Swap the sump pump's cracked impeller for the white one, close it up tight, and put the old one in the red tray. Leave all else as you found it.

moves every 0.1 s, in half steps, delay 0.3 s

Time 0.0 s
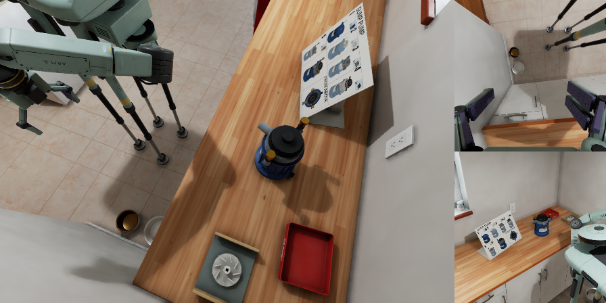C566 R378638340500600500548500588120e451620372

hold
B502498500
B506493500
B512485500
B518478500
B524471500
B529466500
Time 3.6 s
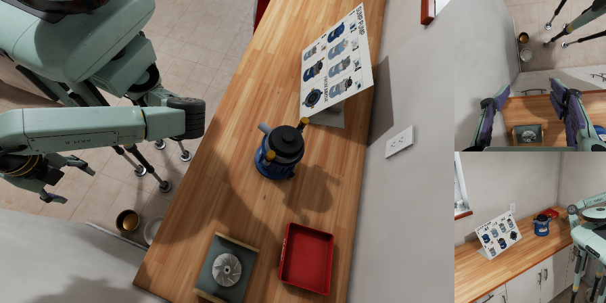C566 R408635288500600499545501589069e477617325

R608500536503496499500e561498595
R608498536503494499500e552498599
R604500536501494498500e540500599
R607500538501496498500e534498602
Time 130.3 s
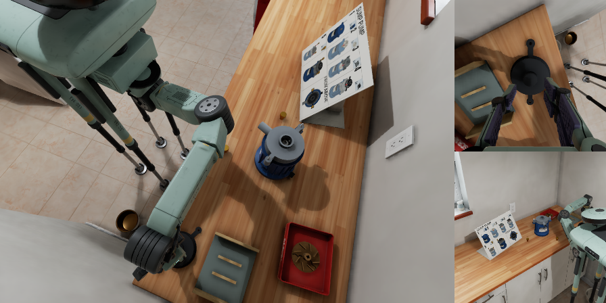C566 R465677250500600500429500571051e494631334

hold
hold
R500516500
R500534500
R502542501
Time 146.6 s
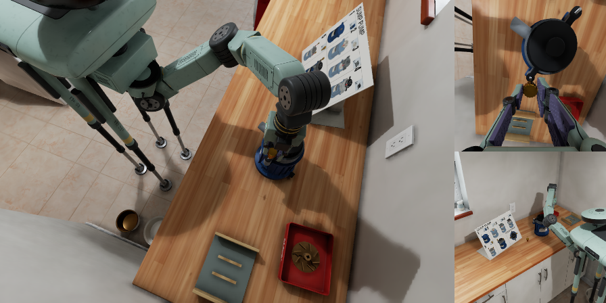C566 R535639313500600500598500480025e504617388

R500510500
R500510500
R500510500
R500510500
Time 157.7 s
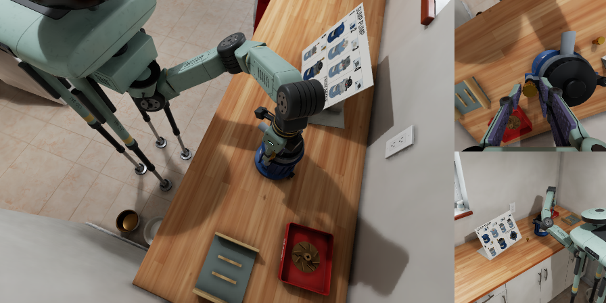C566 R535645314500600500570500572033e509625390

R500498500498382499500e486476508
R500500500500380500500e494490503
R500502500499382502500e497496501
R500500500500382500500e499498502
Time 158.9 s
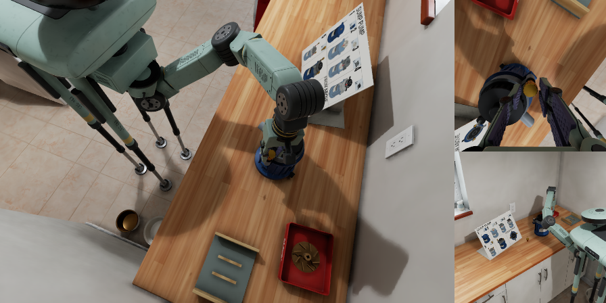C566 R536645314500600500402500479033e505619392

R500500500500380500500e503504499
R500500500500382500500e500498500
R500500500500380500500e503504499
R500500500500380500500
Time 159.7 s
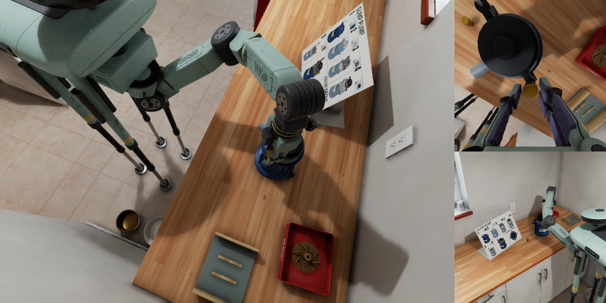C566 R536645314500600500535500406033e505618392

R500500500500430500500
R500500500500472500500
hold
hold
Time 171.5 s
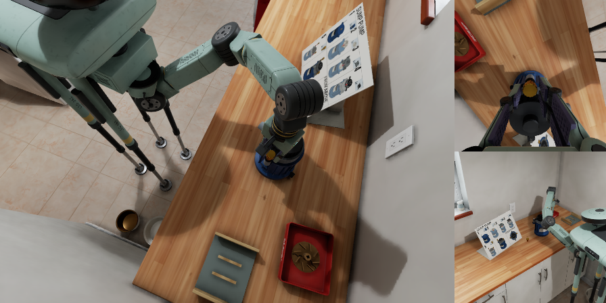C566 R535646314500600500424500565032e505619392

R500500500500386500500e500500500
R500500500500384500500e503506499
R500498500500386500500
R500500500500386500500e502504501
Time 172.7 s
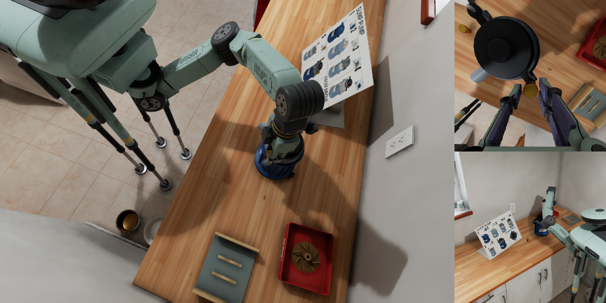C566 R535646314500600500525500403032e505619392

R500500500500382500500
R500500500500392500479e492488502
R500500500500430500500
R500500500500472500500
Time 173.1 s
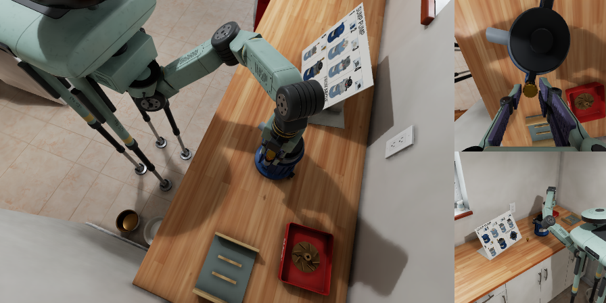C566 R536646314500600500588500453032e505619392

hold
hold
hold
R500500500500508500500
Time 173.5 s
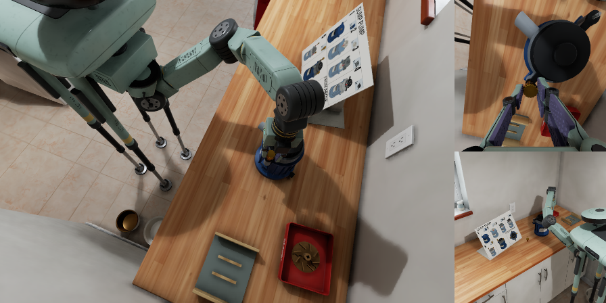C566 R535646314500600500600500493025e504617392

R500500500500548500500
R500500500500592500500
R500500500500616500500
R500500500500620500500
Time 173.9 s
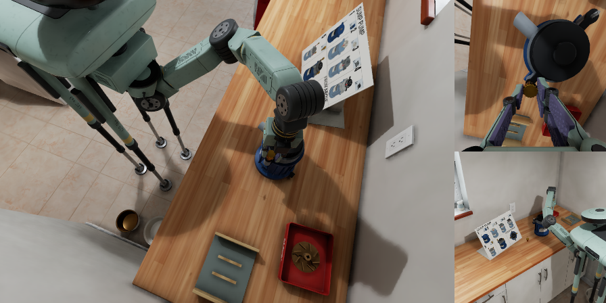C566 R535646314500600500599500488025e504617392

R500500500500620500500
R500500500500620500500
R500500500500618500500
R500500500500622500500e505510499
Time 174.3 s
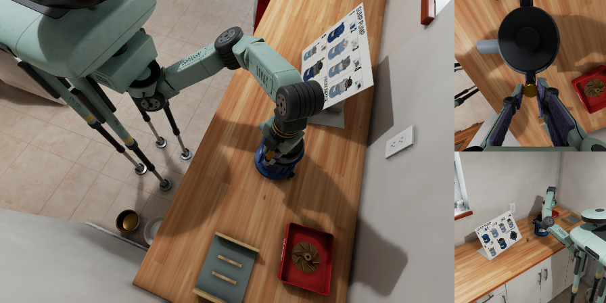C566 R536646314500600501558500418025e507622391

R500500500500618500500e499500502
R499502502500620500500e499500502
R499502502500620500500e501502503
R499502502502620501500e500500500
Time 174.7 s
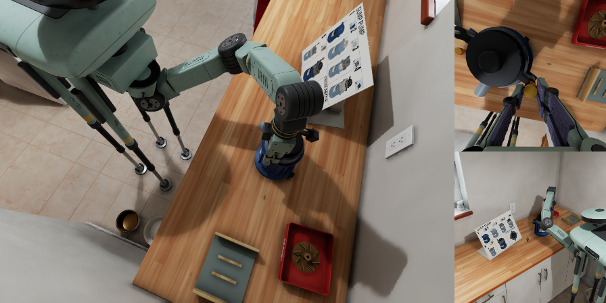C566 R536646314501600500475500403025e510626390

R499502502502620501500e500500500
R499502502502622501500e500500500
R499502502502622501500e500500500
R499502502500620500500e501502503
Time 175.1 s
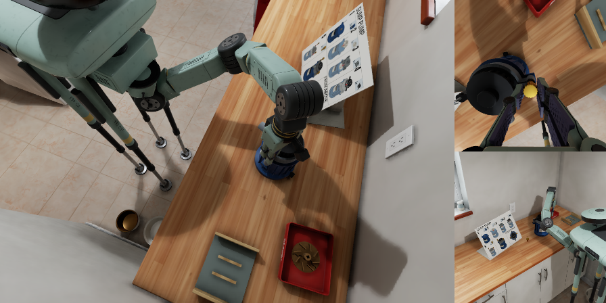C566 R536646314500600500410500456025e510626390

R501502503500620500500e502504501
R501502503501618498500e500500500
R501502503501596498500e499498502
R501502503501574498500
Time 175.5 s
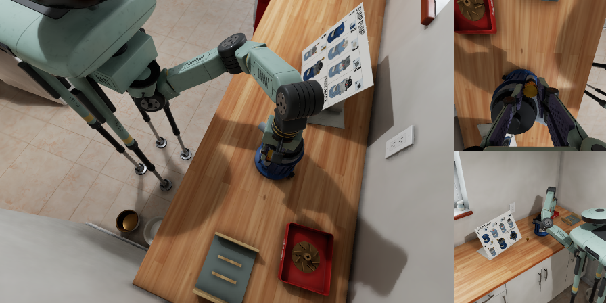C566 R535646314500600499409500541025e510626390

R501502503500564500500e501502503
R501500503500562500500
R501500503500560500500e499496502
R501500503500562500500
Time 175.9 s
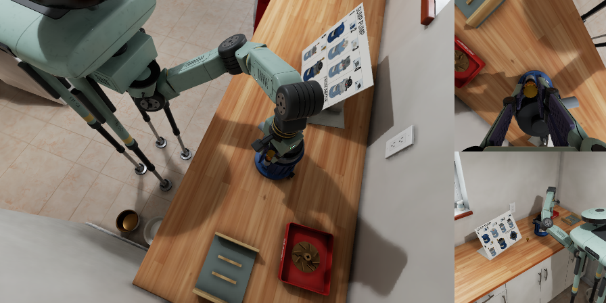C566 R535646314500600500453500588025e510626390

R501500503501562498500e497494501
R502500501501562498500
R502500501500560500500e497496501
R502500501500562500500
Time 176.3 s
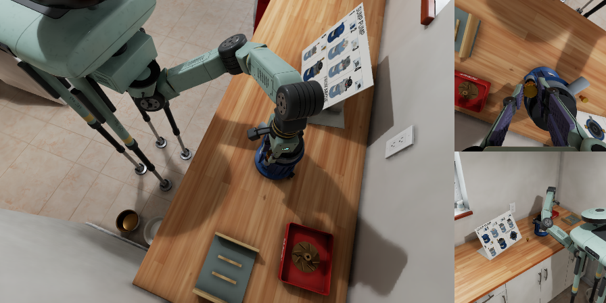C566 R535646314499600500496500600025e510627390

R502500501500562500500e499498502
R502500501500560500500
R502500501500546500500e499498502
R500500500500496500500e500500500
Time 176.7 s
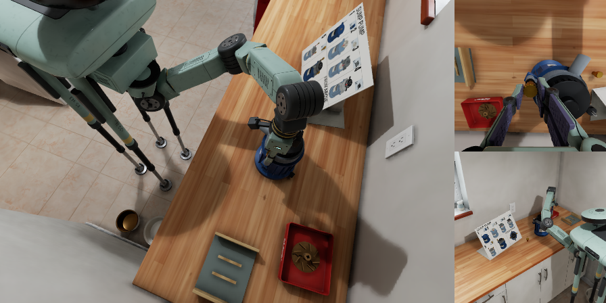C566 R535646314499600500539500592025e510626390

hold
hold
hold
hold
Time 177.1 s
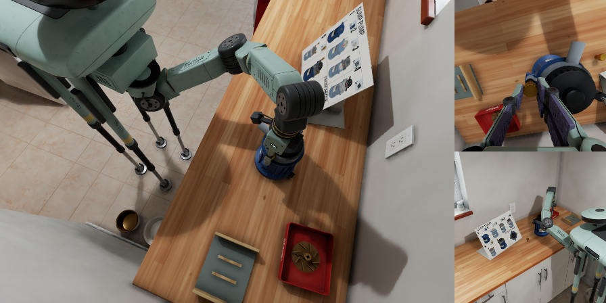C566 R535646314499600500553501585025e510626390

R500498500500512500500e497494501
R500498500500526500500
R500498500500534500500e497494501
R500498500500534500500
R500498500500536500500
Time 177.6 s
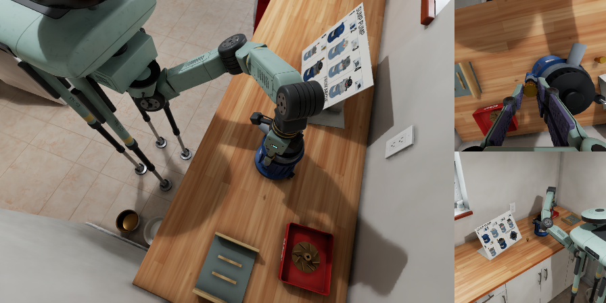C566 R535646314499600500555501584025e510626390

R500498500500534500500e498498499
R500498500500522500500
hold
hold
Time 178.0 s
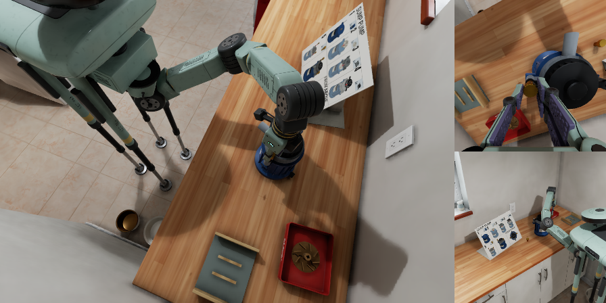C566 R535646314499600500573500569025e510626390

hold
hold
R499496502
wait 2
R499496502500512500500
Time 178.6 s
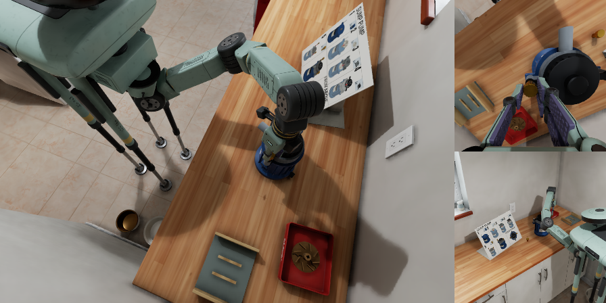C566 R535646314499600500578500562025e509625390

R499496502500522500500
R499496502500526500500e498496499
R500496500500524500500
R500496500500516500500
hold
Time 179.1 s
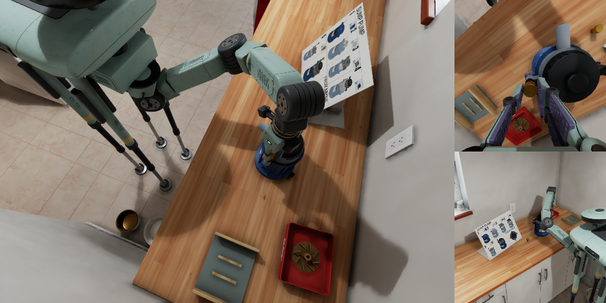C566 R535646314499600500584500555025e510626390

hold
R500496500498502499518
hold
R500498500500502500500
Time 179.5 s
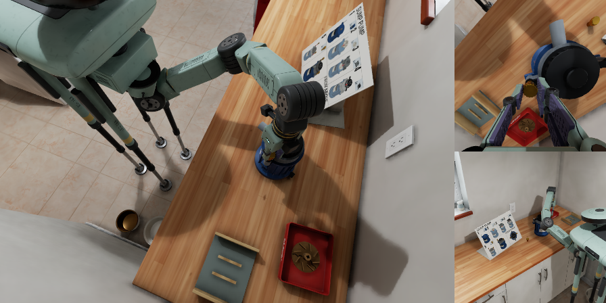C566 R535646314499600501588500548025e510626390

hold
hold
hold
R499498502
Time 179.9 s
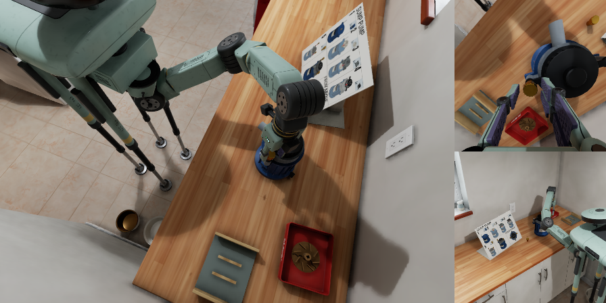C566 R535645314499600500588500547043e509625390

R500488500e492486498
R500476500e486474497
R500468500e482470495
R500470504500496500500e484472496
R505478515500486500500e485480505
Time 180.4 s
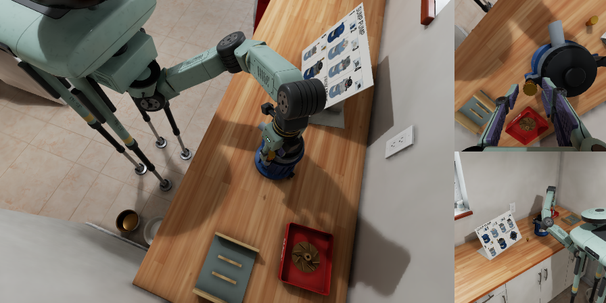C566 R536644314499600500588500547043e509624390

R512488528500474500500
R521494549500454500500
R530498568500434500500
R537500585500418500500
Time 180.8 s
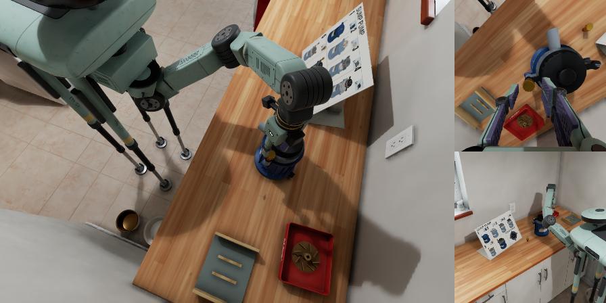C566 R536638316499600500585500553043e506619389

R541500597500408500500
R541500597500406500500
R544500601500404500500e482498559
R543500598500406500500e485504554
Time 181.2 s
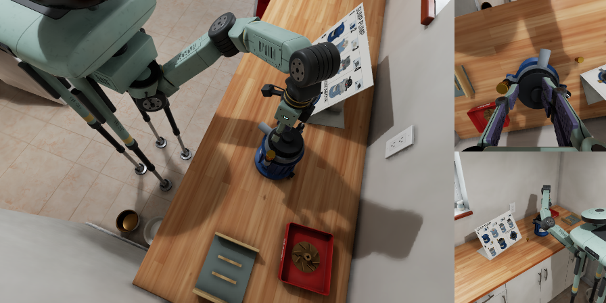C566 R543638331499600500549501587043e503617400

R542502595500406500500e485502547
R537506588502410501500e484500539
R532514578502416501500e484502537
R528534564500416500500
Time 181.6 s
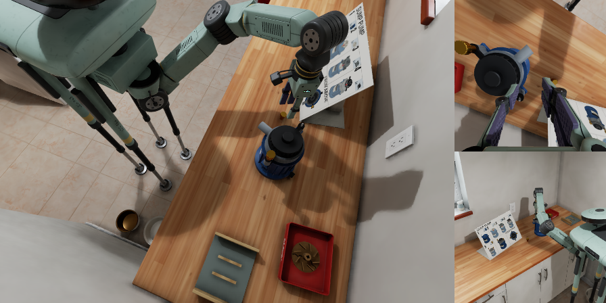C566 R552638352500600499482501598043e499617413

R522556550500416500500e497526542
R517574539500414500500e500536544
R514588531500412500500
R513596530502410501500e497534542
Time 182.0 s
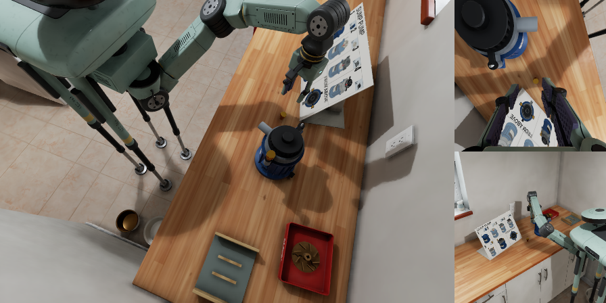C566 R558643367500600499427501569043e496617421

R513598530500406500500e501544542
R512596528500412500500e499540538
R509592524500422500500
R505570515500452500500
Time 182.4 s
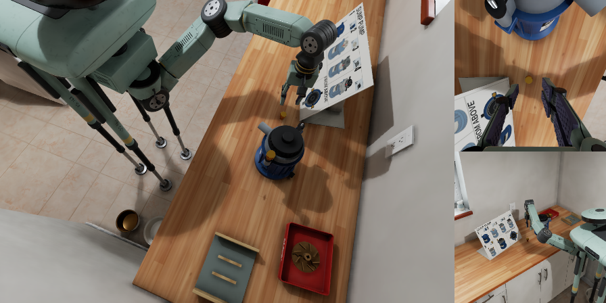C566 R561662374500600500401500511043e495624430

R503552506500478500500
R501528503501494498500
hold
hold
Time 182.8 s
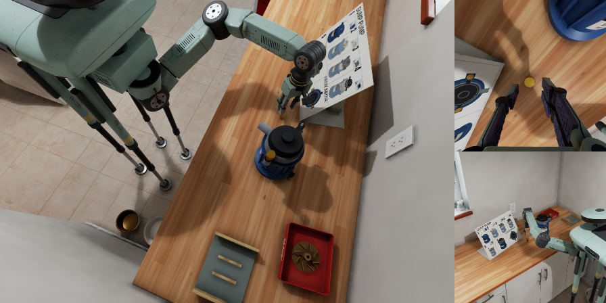C566 R563679378500600500406500465043e495631436

hold
R501516498
R501534498
R500542500499500502500
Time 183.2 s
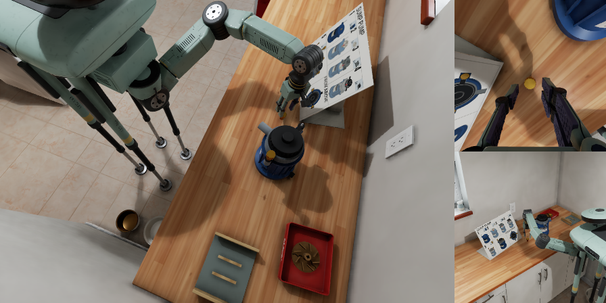C566 R563682379501600500407501464043e495632437

R500536500
R500522500
hold
hold
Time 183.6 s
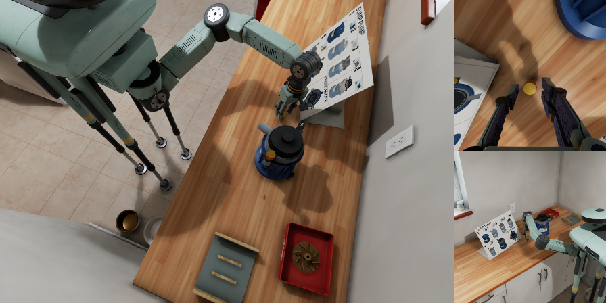C566 R563688378500600500407500464043e496635438

R500498500500500500478
hold
hold
hold
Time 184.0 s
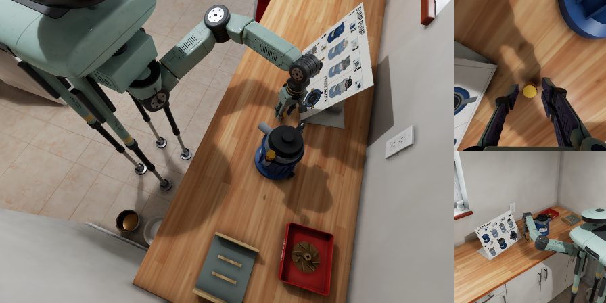C566 R563690378500600500407500464043e496636439

hold
hold
hold
R500502500500500500495
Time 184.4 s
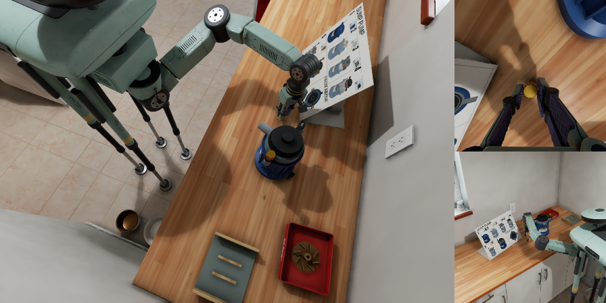C566 R563690378500600500407500464025e496636439

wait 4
R500480500500480500500
R500458500500456500500
R501430498500432500500e497478489
R500412500500416500500e496470484
R500404500500408500500e496466479
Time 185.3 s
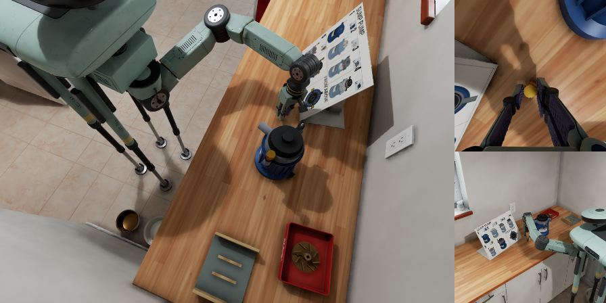C566 R563689378500600500409500459025e496635438

R500402500500404500500e496464475
R500402500500402500500e496462470
R500404500502404501500e501466466
R499410497502408501500e499464465
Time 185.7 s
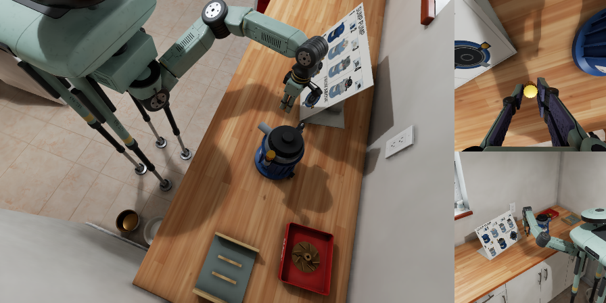C566 R563672378500600500444500417025e495629435

R501416494500408500500e496458459
R501426482501408498500e501466454
R502440464500408500500e516484452
R504462445502408501500e526496446
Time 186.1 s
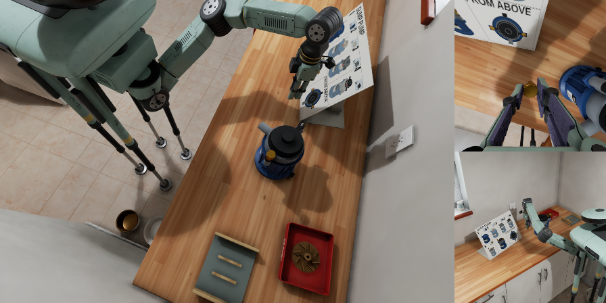C566 R563652378500600500510500400025e495622429

R506480430502408501500e528500442
R506494416500410500500e527502437
R507498407500406500500e525502432
R507500407501408498500e522502430
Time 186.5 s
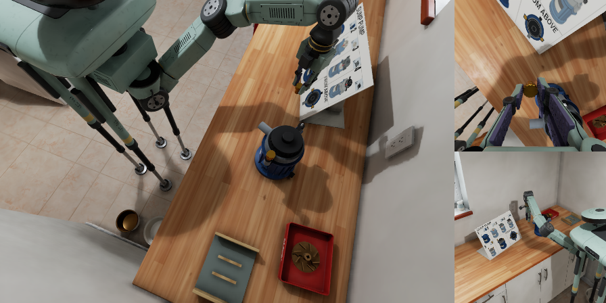C566 R564639371500600500570500428025e497617418

R506502413501414498500e518502432
R504500429498428499500e513504441
R503500451498450499500
R502498476498474499500
